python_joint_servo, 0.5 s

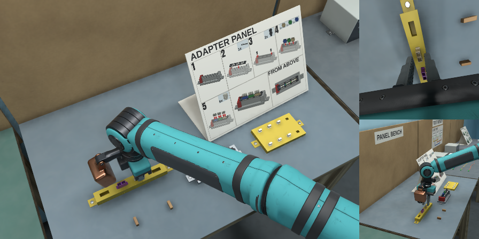R joints -33 5 105 0 69 -64, 590 347 57, 1 0 -100, -99 -12 -1, 22. Camera 124 390 965, 54 -20 -82, -34 -94 0
arm.servo_j([-0.581, 0.088, 1.833, -0.004, 1.213, -1.110])
arm.gripper.move(0.022)

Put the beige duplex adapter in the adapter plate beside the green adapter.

arm.servo_j([-0.581, 0.096, 1.848, -0.001, 1.190, -1.111])
